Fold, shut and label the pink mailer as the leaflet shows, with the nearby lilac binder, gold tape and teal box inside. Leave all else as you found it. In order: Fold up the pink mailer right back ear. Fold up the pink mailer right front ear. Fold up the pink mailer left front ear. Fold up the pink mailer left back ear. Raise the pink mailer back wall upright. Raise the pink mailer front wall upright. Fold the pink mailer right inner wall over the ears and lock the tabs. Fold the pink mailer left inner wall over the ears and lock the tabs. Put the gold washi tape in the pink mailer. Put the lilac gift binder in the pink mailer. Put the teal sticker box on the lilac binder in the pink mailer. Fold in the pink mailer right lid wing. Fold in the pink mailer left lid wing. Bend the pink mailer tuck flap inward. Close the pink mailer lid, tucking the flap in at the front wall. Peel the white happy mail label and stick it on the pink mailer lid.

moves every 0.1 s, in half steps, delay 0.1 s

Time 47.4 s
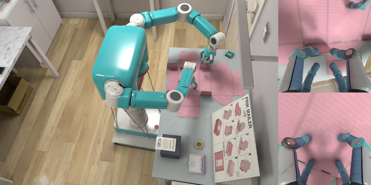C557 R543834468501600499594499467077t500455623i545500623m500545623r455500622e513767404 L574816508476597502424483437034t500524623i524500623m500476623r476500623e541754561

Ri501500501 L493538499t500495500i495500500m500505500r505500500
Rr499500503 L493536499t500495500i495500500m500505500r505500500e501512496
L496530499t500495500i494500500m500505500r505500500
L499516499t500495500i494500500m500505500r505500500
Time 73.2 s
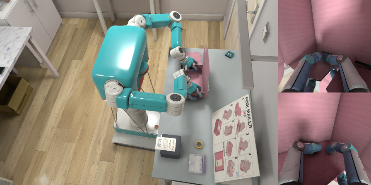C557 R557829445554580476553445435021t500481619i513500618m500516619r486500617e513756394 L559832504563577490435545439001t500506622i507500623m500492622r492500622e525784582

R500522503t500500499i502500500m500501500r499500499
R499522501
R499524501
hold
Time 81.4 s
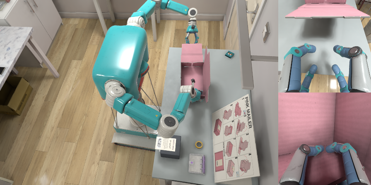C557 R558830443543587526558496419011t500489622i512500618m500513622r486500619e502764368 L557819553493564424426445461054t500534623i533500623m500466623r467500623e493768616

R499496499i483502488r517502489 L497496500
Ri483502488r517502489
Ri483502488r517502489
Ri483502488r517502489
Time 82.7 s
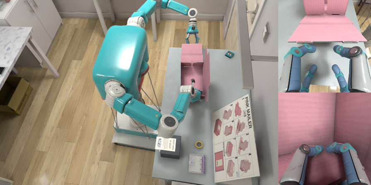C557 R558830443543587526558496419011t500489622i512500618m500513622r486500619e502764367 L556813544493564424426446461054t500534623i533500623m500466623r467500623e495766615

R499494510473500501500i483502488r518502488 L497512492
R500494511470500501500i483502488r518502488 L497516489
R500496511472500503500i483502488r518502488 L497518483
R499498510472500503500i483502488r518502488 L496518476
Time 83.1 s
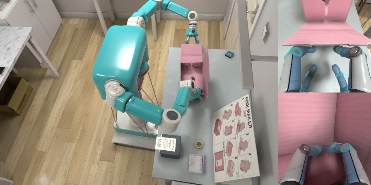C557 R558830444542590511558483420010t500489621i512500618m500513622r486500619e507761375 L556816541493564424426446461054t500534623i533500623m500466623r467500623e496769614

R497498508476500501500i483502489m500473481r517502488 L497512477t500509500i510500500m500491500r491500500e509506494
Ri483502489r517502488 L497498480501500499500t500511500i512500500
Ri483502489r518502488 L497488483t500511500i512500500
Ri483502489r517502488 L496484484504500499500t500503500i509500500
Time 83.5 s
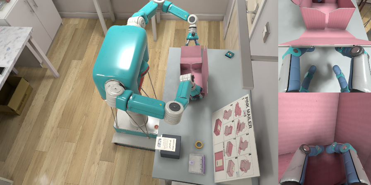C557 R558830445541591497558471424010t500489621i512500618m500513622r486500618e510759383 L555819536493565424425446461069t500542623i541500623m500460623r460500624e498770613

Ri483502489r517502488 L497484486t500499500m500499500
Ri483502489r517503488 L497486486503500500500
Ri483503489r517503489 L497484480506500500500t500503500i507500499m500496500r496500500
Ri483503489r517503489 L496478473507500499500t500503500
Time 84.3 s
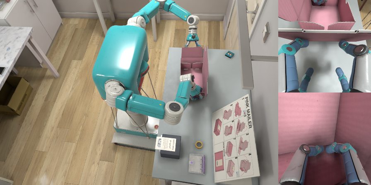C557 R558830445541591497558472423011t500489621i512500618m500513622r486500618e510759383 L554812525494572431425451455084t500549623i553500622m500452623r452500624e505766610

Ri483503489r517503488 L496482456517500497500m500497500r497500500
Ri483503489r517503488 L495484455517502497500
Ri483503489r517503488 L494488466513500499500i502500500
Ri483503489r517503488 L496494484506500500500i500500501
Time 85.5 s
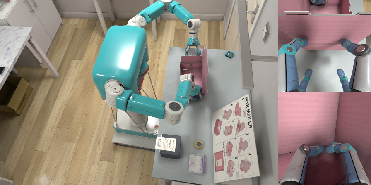C557 R558830445540591496558471424010t500489621i512500618m500513622r486500618e510759383 L553809514495581442425459449090t500552623i553500623m500448623r448500623e514765603

Ri483503489r518503488 L497516446m500501500r501500500
R499494504i483503489r518503487 L497526446506502500500t500499500m500501500
Ri483503488r518503487 L500532455511502500500i499500500
Ri482503488m500472480r518503488 L504530467521500499500t500495500i493500500m500507500r507500500
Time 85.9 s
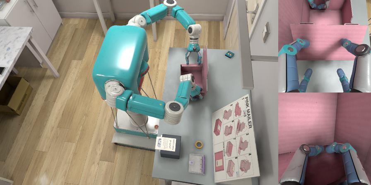C557 R558830445540591496558471424011t500489622i512500618m500513622r486500618e510758383 L554814502495582444424460448089t500552623i550500623m500449623r449500623e522771594

Ri482503488r518503488 L506524480528500497500t500491499i486500499m500514499r513500499
R499496501501500499500i482503488r518503488 L506516486534500497500t500499500i502500500m500500501r501500500
Ri482503487m500473481r518503488 L503516489537500497500t500499500i501500500m500499500r499500500
Ri482503487m500472480r518503488 L504518490537500492500m500500501r501500500
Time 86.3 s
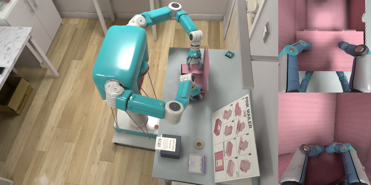C557 R558830445540591495558471424011t500489622i512500618m500513622r486500618e510758383 L555818499496591460424471442079t500546623i544500623m500453623r452500623e528770587

Ri482503488r518503489 L507518493534500486500t500496500i495500500m500501500r501500500
Ri482503487r518503488 L507516496530498485500t500495500m500501500r501500500
Ri482503487m500473481r518503488 L508514497526498483500
Ri482503487r518503488 L510514501521498482500t500495500
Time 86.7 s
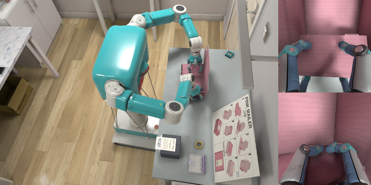C557 R558830445540591496558471424011t500489622i512500618m500513622r486500618e510758383 L557822498505599483423493437081t500546623i543500623m500451623r450500623e534768576

Ri482503487r517503489 L511514503517498483500t500491499i487500498m500515499r515500499
Ri482503487r517503489 L508512503514498483500t500482497i475500494m500528495r529500496
Ri482503487r517504489 L508510503514498483500t500477494i468500489m500535491r536500491
Ri482503487r517504489 L507508501509498483500i477500491
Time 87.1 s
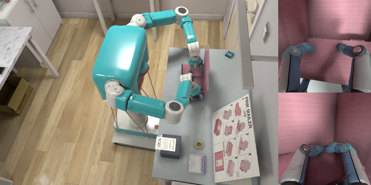C557 R558830445540591496558471424011t500489622i512500618m500513622r486500618e510759384 L559825499517599497424511436065t500538623i531500621m500459623r458500623e536768571

Ri482503487r518504489 L506506497501500484500t500481493i478500490m500530488r530500488
Rt500515491i482504487r518504488 L501506496500500486500t500490497i485500494m500523491r523500491
Ri482504487r518504488 L503508497499500487500t500497500i490500497m500517494r517500494
Ri482504487r518504489 L504510499497500489500t500504503i496500500m500511497r511500497
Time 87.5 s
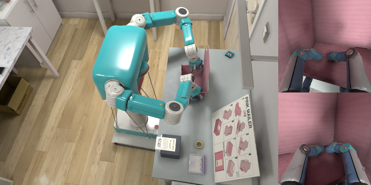C557 R558830444540591495557471424011t500489622i512500618m500513622r486500618e510758383 L561827500529596502427523436030t500517617i516500616m500473620r473500620e537768570

Ri482504487r517504489 L504514501499500490500t500508504i501500502m500506499r505500500
Ri482504487r517504489 L506516503497500492500t500510504i505500503m500502500r501500501
Ri482504487r517504489 L506516503500500492500t500504502i503500503m500505499r504500500
Ri482504487r517504489 L501508504501500487500t500494497i490500496m500515494r515500495
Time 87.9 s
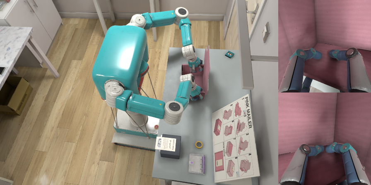C557 R558830444540591495557471423011t500489622i512500618m500513622r486500618e510759383 L562828500536593501429528436037t500523620i518500619m500473621r472500621e536769571

Ri482504487r517504489 L496500504504502482500t500486493i480500489m500522490r522500490
Ri482504487r517504489 L496498507507504479500
Ri481504487r517504489 L496496507507504479500
Ri481504487r517504489 L496494507507502479500t500490496m500521490r518500492
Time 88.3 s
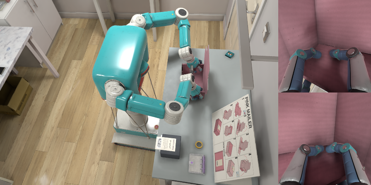C557 R558830445540591496557471423011t500489622i512500618m500513622r486500618e510759384 L563828501547588503432539438034t500522619i518500619m500474621r476500620e536770571

Ri482504487r517504489 L496494507509502480500r515500494
Ri482504487r517504489 L497496503506502489500t500495499m501518491
Ri482504487r517504489 Li486500492m501516491r510500496
Ri482504487r518504488 Lm501516491
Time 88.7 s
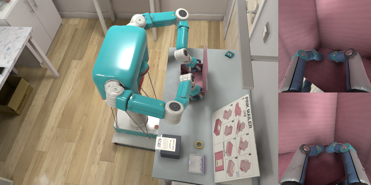C557 R558830445541591496558471424011t500489622i512500618m500513622r486500618e510759383 L563828502558581506436549441023t500516617i514500617m500480620r482500618e536771570

Ri482504487r518504488 Lm501515492
Ri482504486r518504488 Lm502515492
Ri482504486r518504488 Lm502515492
Ri482504486r518504488 Lm502515492
Ri482504487r518504488 Lm502515492
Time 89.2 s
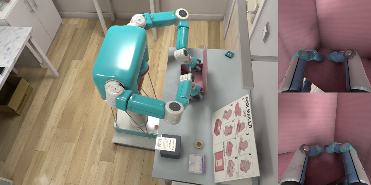C557 R558830445541591496558471424011t500489622i512500618m500513622r486500618e510759383 L563828502558582506436549441022t500516617i513500617m500480619r482500618e536771570

Ri481504487r518504488 Lm502515492
Ri481504487r518504488 Lm503515492r508500497
Ri481504487r518504488 Lm503515491
Ri481504487r518504488 Lm503515492
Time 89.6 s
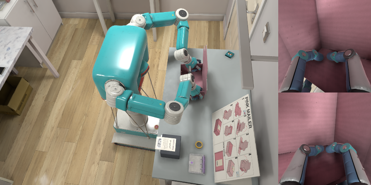C557 R558830445541591496558471424011t500489622i512500618m500513622r486500618e510759383 L563828503558582506436549441021t500515617i512500617m500481619r483500618e536771570

Ri481504487r518504488 Lm503515492
Ri481504487r518504488 Lt500499500m504514492
Ri481504487r518504488 Lm504514492
Ri481504487r518504488 Lt501496497i484500489m504519488r512500494
Ri481504487m500473482r518504488 L499496501501500499500t501492495i480500485m504523484r517500490
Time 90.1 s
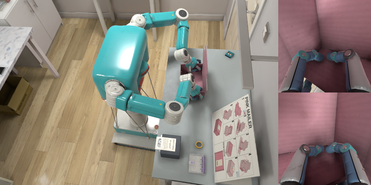C557 R558830445541591496558471424011t500489622i512500618m500513622r486500618e510759383 L563828503558582506436549441019t500514617i511500616m500482619r484500618e536771570

Ri481504486r518504488 Li480500485m504523484
Rt500518488i483500490m500472480r517500490 L499498499501500499500t500486493i475500483m500529481r525500483
Lt500487494
L499498499501500499500t500487493
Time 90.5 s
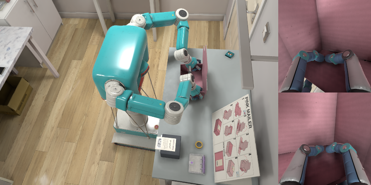C557 R558830445541591496558471424011t500489622i512500618m500513622r486500619e510759383 L563828503558581507436550441013t500510616i510500616m500483619r486500618e536771570

Li475500481m500529479r525500482
L497496497503500500500
Lr525500481
hold
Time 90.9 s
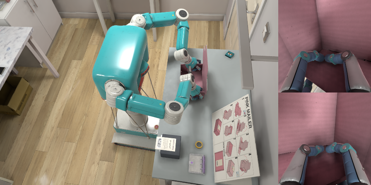C557 R558830445541591496558471424011t500489622i512500618m500513622r486500619e510759383 L563828503558581507436551442013t500510616i510500617m500483619r486500618e536770569

hold
L499498499503502500500
hold
hold
L497498497503500500500
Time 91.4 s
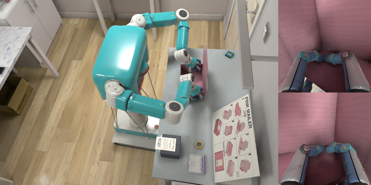C557 R558830445541591496558471424011t500489622i512500618m500513622r486500619e510759383 L563828503558581508436551443013t500510616i510500617m500483619r486500618e536770569

hold
hold
hold
L497504497506500500500t500491494i480500486m500524484r520500487
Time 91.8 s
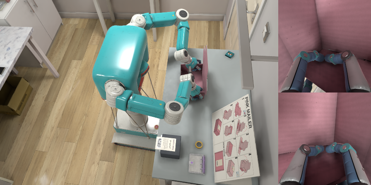C557 R558830445540591496558471424011t500489622i512500618m500513622r486500619e510759383 L563828502558581508436552443013t500510616i510500617m500483619r486500618e536770569

L497510497510500499500t500495497i484500491m500519489r515500491
L497512497t500497498i488500493m500516491r512500493
L496512499504502499500t500499500i490500495m500514492r510500495
L496514499t500500501i492500496m500513493r508500496
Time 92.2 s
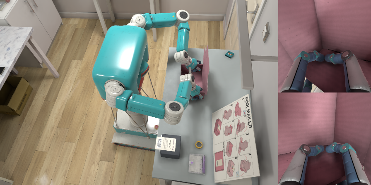C557 R558830445540591496558471424011t500489622i512500619m500513622r486500619e510759383 L563829502558580512437554444014t500510617i510500617m500482620r485500619e537771567

Ri483500488r517500489 L496516499i495500497m500509495r505500497
L496518499i498500499m500504498r502500499
L496520499t500500499i501500500m500499500r499500500
L496522499t500502499i502500500m500499500r498500500
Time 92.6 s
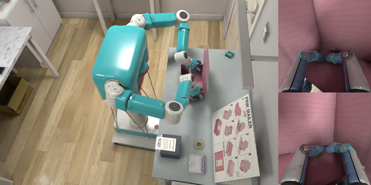C557 R558830445540591496558471424011t500489622i512500619m500513622r486500619e510759383 L563829502558581512436554445017t500510617i510500617m500480620r484500619e537771566

L497524500t500504500i504500500m500498500r497500500
L497522500t500505501i505500501m500498500r497500500
Lt500517504i519500504m500487501r485500502
L497510503t500523505i525500505m500479501r475500503
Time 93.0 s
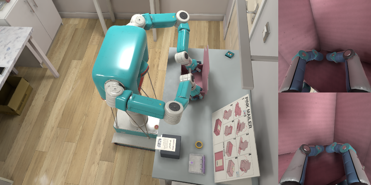C557 R558830445540591496558471424011t500489622i512500619m500513622r486500619e510759383 L563830502556582512435553446026t500515617i514500618m500476621r480500619e537771566

L499500504t500521505i522500504m500478501r473500503
L499492504t500513503i515500502m500489501r477500501
L499486504t500506501m500498501r484500500
L499486501t500504501m500503501
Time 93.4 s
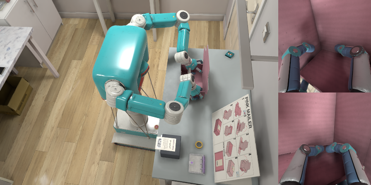C557 R558830445540591496558471424011t500489622i512500619m500513622r486500619e510759384 L562829502557581512435554446068t500538623i537500623m500456623r452500623e537771566

L500492500i503500500m500503500r505500500
Lt500501500i501500500m500501500r502500500
Lt500495499i494500499m500507499r509500500
Rt500514492i486500491m500478486r513500493 L496496501499500501500t500489498i486500498m500513498r513500500
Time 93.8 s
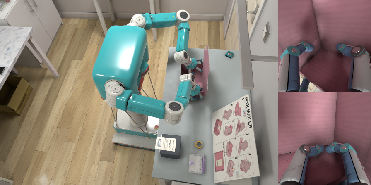C557 R558830445541591496558471424011t500489622i512500619m500513622r486500619e510758384 L563828502559580512436555446068t500540623i539500623m500459623r451500623e537771566

Rt500505497i495500497m500492496r505500498 L487486504493498513500t500486497i482500496m500517496r518500498
Rt500499500i501500500m500501500r499500500 L480474506487498521500t500487497i483500496m500516496r517500498
Rt500498500i502500500m500502500r498500500 L476468507484498527500t500504502i507500502m500496502r504500501
Rt500497500i503500500m500503500r497500500 L473468507483498528500
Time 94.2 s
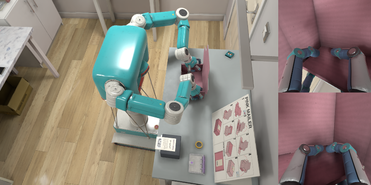C557 R558830445541591496558471424014t500487622i513500619m500515623r485500619e510758383 L560825503550586507432544442036t500525620i521500619m500476620r468500621e537769569

Rt500496500i504500500m500504500r496500500 L476468507484496527500m500490503
Rt500483500i517500503m500516500r483500503 L484478504490498518500
Rt500479501i523500504m500521500r477500504 L493492501
Rt500484500i518500503m500516500r482500503
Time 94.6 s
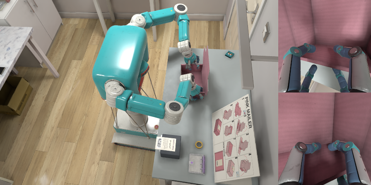C557 R558830445541591496558471424033t500477623i523500620m500523623r476500621e510758383 L555821504535594499427527437055t500534623i534500623m500466623r465500623e535765576

Ri508500501m500508500r492500501
R493490501t500498500r500500501 L496494501497500503500
R486480503500500506500 L492488503496500507500
R475468506500500508500 L492486503496498507500
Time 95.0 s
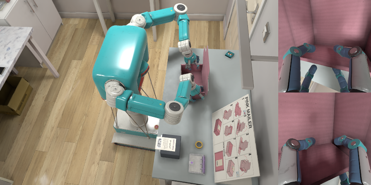C557 R557829445540592496558472424056t500465623i535500622m500535623r464500623e510758383 L555820504533594498426525437055t500534623i535500623m500465623r465500623e535765576

R466456506500500511500i500500501r501500500
R465454504500502511500 L497496500499500501500
R470462504501502510500
R479474504
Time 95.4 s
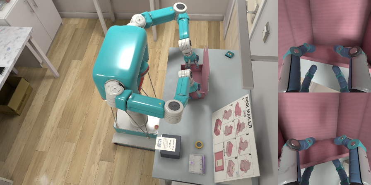C557 R551821447533594497560477423056t500465623i535500623m500535623r465500623e510753382 L554819504531595497426522436056t500534623i535500623m500465623r465500623e534764577

R490488501500500503500
hold
hold
hold
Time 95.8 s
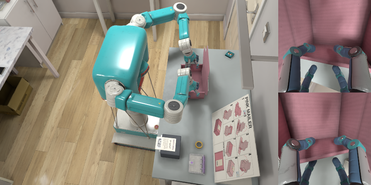C557 R549819447531595497560478423056t500465623i535500623m500535623r465500623e510751381 L554819504531595497426522436056t500534623i535500623m500465623r465500623e534764578

R500476497501498504500t500493500i507500500m500507500r493500500 L497478500501500504500t500508500i507500500m500493500r493500500
R501458493501498510500 L497458500500498508500
R503456486506498514500 L497454503496498516500
R501468482514496517500 L497466511490500521500
